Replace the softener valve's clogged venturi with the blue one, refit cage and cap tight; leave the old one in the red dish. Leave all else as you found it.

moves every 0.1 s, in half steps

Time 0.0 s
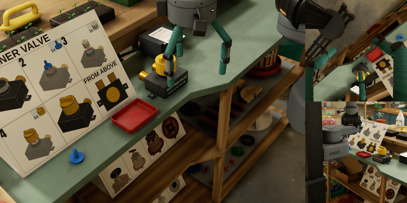C540 R516622419500600500432500426128e565517428

hold
B500505500
B500517500
B500533500
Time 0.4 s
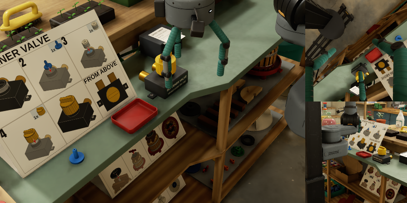C540 R513621417499600500432499426128e564517426

B500546500
B500552500
B500552500
B500544500
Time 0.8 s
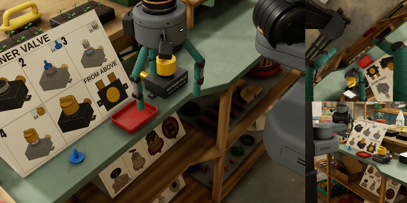C540 R497622400500600500432500426128e549517410

B500532500
B500515500
hold
hold
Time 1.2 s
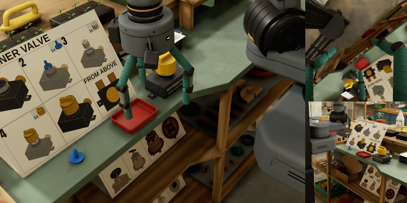C540 R493622395500600501432500426128e543517403

R505500528500516500500 B500501500
R503500552500532500500
R504500576499538499500
R507500595499538501470
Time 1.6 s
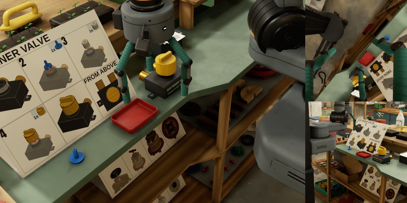C540 R494622408500600500418500443128e544517407

R511500605499536501500
R509500602500536500500
R507500601503538500500
R507502601503538500500
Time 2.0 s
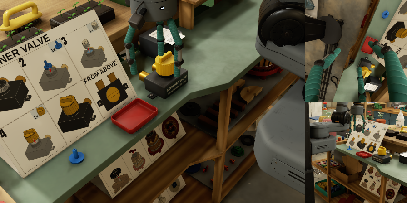C540 R496622428500600499406499466103e545518416

R509500602503536500500
R507500603503536500500
R509502602501538499500
R509504602500538500500
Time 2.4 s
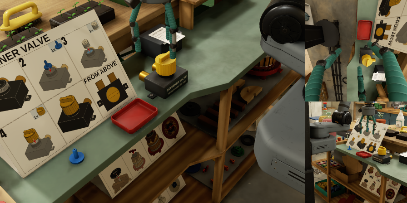C540 R498622453500600499400500497098e543520426

R509510602501536501500
R509518599503536500500
R507534592503538500500
R505548584503538500500
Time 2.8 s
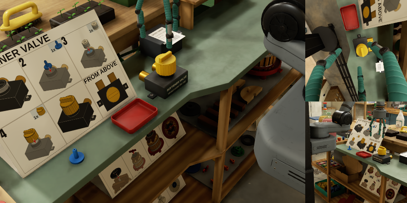C540 R501627474500600499403501525098e540526438

R504554565503538500500
R502548542503540500500
R499528520504560502500
R497508503503584500500
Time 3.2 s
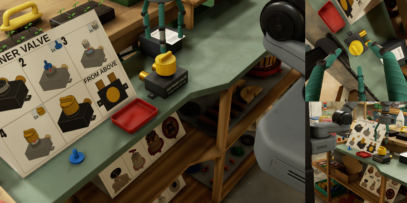C540 R501636482500600499422501562098e536531447

R497500497503594500500
R499500499503594500500
R500500500500594500500
R500500500500596500500
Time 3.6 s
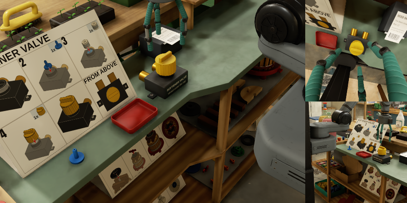C540 R501636482499600499483500598098e535531445

R499500499500596500500
R499500499501588499500
R500500500500554497500
R500500500500518500500
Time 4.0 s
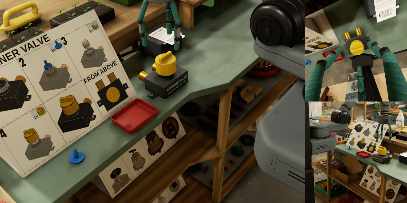C540 R501636482500600500534500594098e533531444

hold
hold
R501524501499508499500
R501550501499520499500
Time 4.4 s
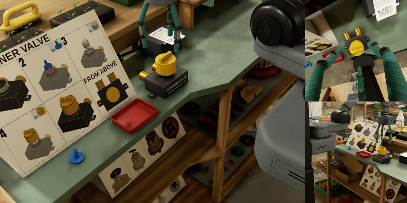C540 R501639482500600499538501592098e533531445

R501564504501524499500
R503564503501526499500
R501558501500526500500
R501548501501524501500
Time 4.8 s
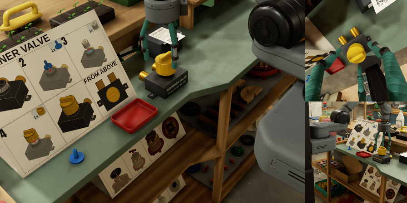C540 R501653483500600499555500583098e528537450

R501528501501514501500
hold
hold
R500500500500498500460
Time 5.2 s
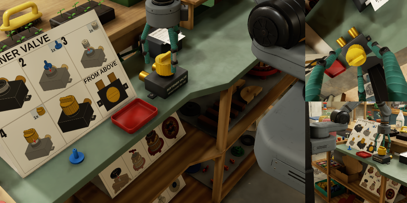C540 R502655483500600500559500581098e527539451

R500500500500500500460
R500500500500500500460
R500500500500500500460
R500500500500500500460
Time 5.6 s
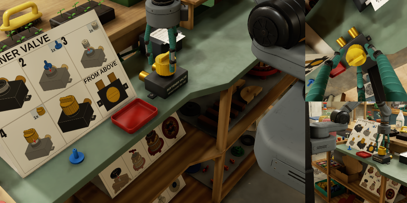C540 R502655483500600500559500581072e527539451

R500500500500500500460
R499500501500500500460
R498500504503500500460
R498500504503500500460
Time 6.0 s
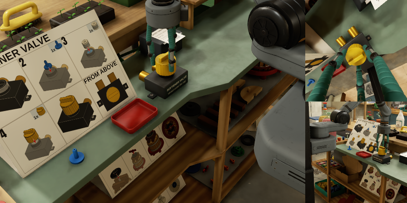C540 R502655482501600500559500581063e527539451

R498500504501500501490
R498500504501498501490
R498500504501498501490
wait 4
R498500504501454501500e510500507
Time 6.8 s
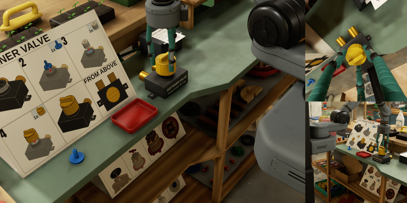C540 R502655482500600499559500581063e527539451

R498500504501406501500
R498498504500388503500
R498498504500386503500
R498498504500388503500
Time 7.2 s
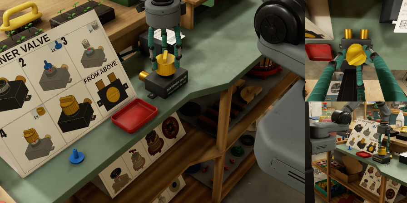C540 R502655482501600500488500599063e529539452

R498498504500388503500
R498498504499388501500
R500498503499388501500
R500498503497388503500
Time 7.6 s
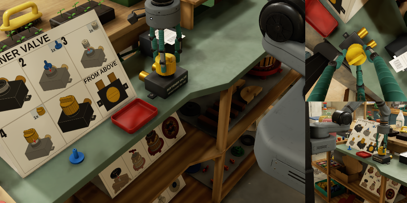C540 R502655482501600501418500557063e530539452

R500496503497388503500
R500496503496388501500
R500496503497388500500
R500496503497388500500
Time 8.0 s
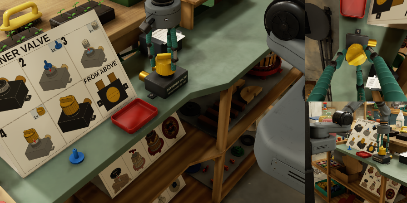C540 R502654482500600501403500477063e532539452

R500496503497388500500
R500496503497390500500
R500496503497388500500
R500494503497388500500
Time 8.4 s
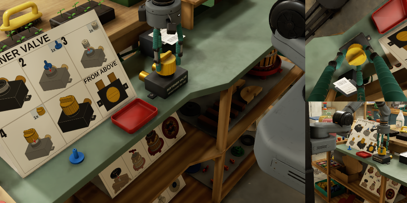C540 R502654482499600501452500413063e533540453

R500494503499388499500
R501494501499388499500
R501494501499388499500
R501494501499388499500
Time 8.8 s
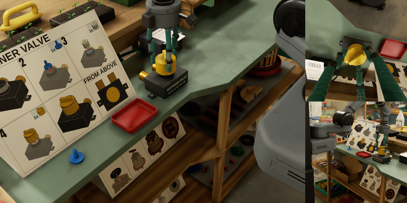C540 R502654482499600500533500406063e535540453

R501494501499390499500
R501494501500390500500
R501494501500388500500
R501492501501388499500
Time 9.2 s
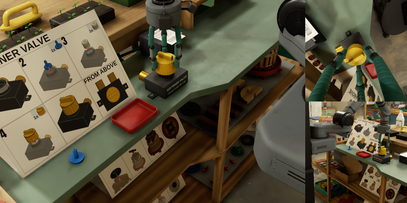C540 R502654482500600500592500461063e536541454

R501492501500396500500
R501492501500436500500
hold
R501492501500496500500
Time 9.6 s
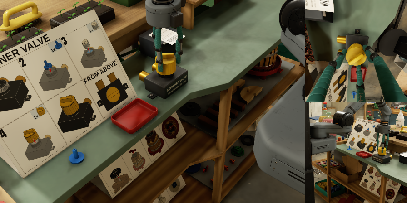C540 R502654482500600499600500510063e536542454

hold
hold
R501492501500504500515
R501494501501512499500
